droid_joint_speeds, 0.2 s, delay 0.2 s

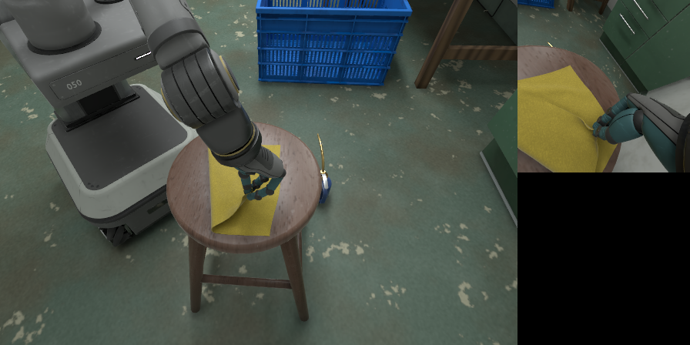R joints -23 61 -31 67 -126 -53 104, 587 81 486, -19 -24 -95, 57 76 -31, 0, tips 12 34 104, 18 41 105, 2 38 106. Torso joints 210. Camera 796 -69 879, -47 37 -80, 65 76 -3

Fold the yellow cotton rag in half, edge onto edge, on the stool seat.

[0.17, 0.13, 0.08, -0.13, 0.20, 0.18, -0.02, 1.00, 0.000, 0.000, 0.000, 0.000, 0.000, 0.000, 0.000, 0.000, 0.000, 0.000]
